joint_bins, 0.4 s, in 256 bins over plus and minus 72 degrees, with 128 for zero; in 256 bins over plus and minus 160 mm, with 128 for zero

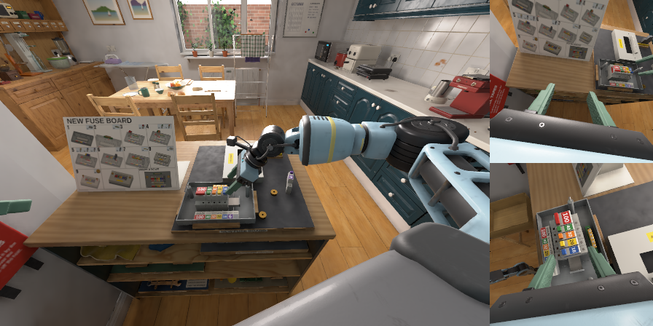R joints 111 45 -100 103 -82 46 -16, 530 -109 126, 21 55 -81, 94 -35 1, 62. L joints 115 81 -74 130 -93 69 27, 453 307 300, 61 -28 -74, -42 -91 0, 62. Torso joints 464. Base. Head -20 40. Camera 157 -28 532, 72 -26 -64, -33 -94 0

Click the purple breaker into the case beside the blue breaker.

137 131 121 143 89 132 202 144 128 128 128 128 128 128 128 144 128 128 128 128 128 128
